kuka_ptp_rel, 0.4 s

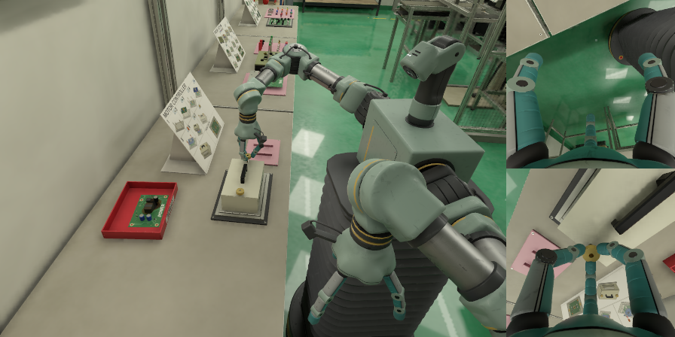R joints 111 54 -116 112 -109 93 -157, 450 -292 125, 0 0 -100, 100 6 0, 20, tips 0 -18 146, 17 9 146, -15 9 146. L joints 148 77 -112 122 -119 146 -101, 299 396 311, 0 0 -100, 0 -100 0, 142, tips 0 82 147, 71 -41 147, -71 -41 147. Torso joints 360. Base. Camera 492 703 823, -5 -79 -61, -100 5 1

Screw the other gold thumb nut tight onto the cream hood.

R: PTP_REL {A1 -1.09, A2 0.07, A3 -0.16, A4 0.06, A5 -0.59, A6 -0.99, A7 0.59}
R: GRIP(4.9)
